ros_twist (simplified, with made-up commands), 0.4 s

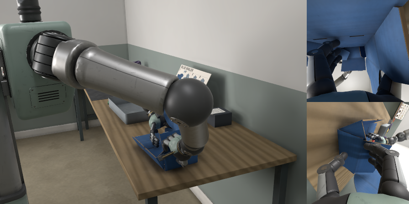R 481 -117 909, 24 82 -53, -18 57 80, 55, tips 0 -36 145, 23 23 143, 0 37 147, -23 35 146. L 582 96 863, -9 -86 -51, 97 -18 14, 86, tips 0 53 145, 23 -51 146, 0 -51 147, -23 -51 147. Base. Camera -84 -971 1425, 47 83 -29, 86 -50 -5

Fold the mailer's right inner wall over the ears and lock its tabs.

right_twist: {linear: {x: 0.006, y: 0.018, z: 0.010}, angular: {x: -0.46, y: 0.04, z: -0.14}}
right_gripper: {position: 0.053}
right_thumb: {thumb_x: 0.000, thumb_y: 0.000, thumb_z: 0.000}
right_index: {index_x: 0.000, index_y: 0.013, index_z: 0.000}
right_middle: {middle_x: 0.000, middle_y: -0.006, middle_z: -0.003}
right_ring: {ring_x: 0.000, ring_y: 0.000, ring_z: 0.000}
left_twist: {linear: {x: 0.001, y: 0.001, z: 0.000}, angular: {x: 0.00, y: 0.00, z: 0.00}}
left_gripper: {position: 0.082}
left_thumb: {thumb_x: 0.000, thumb_y: 0.000, thumb_z: 0.000}
left_index: {index_x: 0.000, index_y: 0.000, index_z: 0.000}
left_middle: {middle_x: 0.000, middle_y: 0.000, middle_z: 0.000}
left_ring: {ring_x: 0.000, ring_y: 0.000, ring_z: 0.000}
cmd_vel: {linear: {x: 0.001, y: 0.001}, angular: {z: 0.004}}
